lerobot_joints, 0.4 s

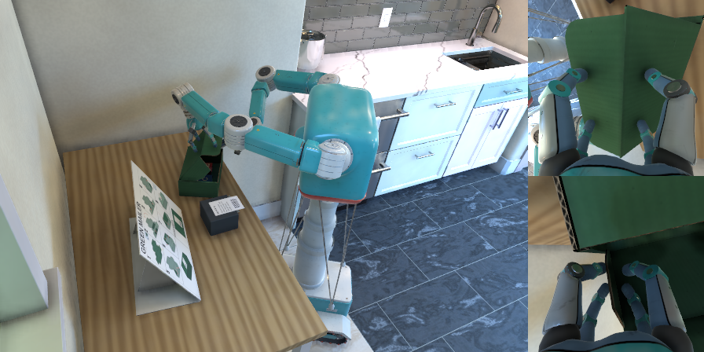R joints 75 42 -94 117 -3 -74 74, 535 -85 922, 91 23 -34, 16 58 80, 32, tips 0 -25 123, 21 0 123, 0 21 122, -21 0 123. L joints 96 10 -65 32 102 -110 -83, 511 28 998, -37 -4 -93, 56 79 -26, 101, tips 0 58 123, 57 0 123, 0 -57 123, -58 0 123. Torso joints 420. Base. Camera 161 1305 1870, 7 -78 -62, -99 -14 7
{"right_j1.pos": 75.4, "right_j2.pos": 42.4, "right_j3.pos": -93.5, "right_j4.pos": 117.5, "right_j5.pos": -3.0, "right_j6.pos": -74.3, "right_j7.pos": 73.8, "right_grip.pos": 26, "right_thumb_x.pos": 0.0, "right_thumb_y.pos": -24.9, "right_thumb_z.pos": 122.7, "right_index_x.pos": 20.6, "right_index_y.pos": 0.0, "right_index_z.pos": 122.6, "right_middle_x.pos": 0.0, "right_middle_y.pos": 20.7, "right_middle_z.pos": 122.4, "right_ring_x.pos": -20.6, "right_ring_y.pos": 0.0, "right_ring_z.pos": 122.5, "left_j1.pos": 96.1, "left_j2.pos": 10.3, "left_j3.pos": -65.4, "left_j4.pos": 32.3, "left_j5.pos": 101.9, "left_j6.pos": -109.8, "left_j7.pos": -83.0, "left_grip.pos": 80, "left_thumb_x.pos": 0.0, "left_thumb_y.pos": 57.6, "left_thumb_z.pos": 123.0, "left_index_x.pos": 57.1, "left_index_y.pos": 0.0, "left_index_z.pos": 123.4, "left_middle_x.pos": 0.0, "left_middle_y.pos": -57.2, "left_middle_z.pos": 123.4, "left_ring_x.pos": -57.8, "left_ring_y.pos": 0.0, "left_ring_z.pos": 123.4, "t1.pos": 420.3, "forward.pos": 0.0, "left.pos": 0.0, "turn_left.pos": 0.0}

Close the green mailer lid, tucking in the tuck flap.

{"right_j1.pos": 76.1, "right_j2.pos": 43.2, "right_j3.pos": -94.7, "right_j4.pos": 120.1, "right_j5.pos": -2.2, "right_j6.pos": -76.2, "right_j7.pos": 73.8, "right_grip.pos": 29, "right_thumb_x.pos": 0.0, "right_thumb_y.pos": -24.7, "right_thumb_z.pos": 122.6, "right_index_x.pos": 23.7, "right_index_y.pos": 0.0, "right_index_z.pos": 123.3, "right_middle_x.pos": 0.0, "right_middle_y.pos": 23.7, "right_middle_z.pos": 123.4, "right_ring_x.pos": -23.6, "right_ring_y.pos": 0.0, "right_ring_z.pos": 122.7, "left_j1.pos": 96.2, "left_j2.pos": 10.4, "left_j3.pos": -65.4, "left_j4.pos": 32.5, "left_j5.pos": 101.9, "left_j6.pos": -109.9, "left_j7.pos": -82.9, "left_grip.pos": 81, "left_thumb_x.pos": 0.0, "left_thumb_y.pos": 57.8, "left_thumb_z.pos": 123.0, "left_index_x.pos": 57.3, "left_index_y.pos": 0.0, "left_index_z.pos": 123.2, "left_middle_x.pos": 0.0, "left_middle_y.pos": -58.4, "left_middle_z.pos": 122.4, "left_ring_x.pos": -58.1, "left_ring_y.pos": 0.0, "left_ring_z.pos": 123.4, "t1.pos": 419.3, "forward.pos": 0.1, "left.pos": 0.0, "turn_left.pos": 0.0}
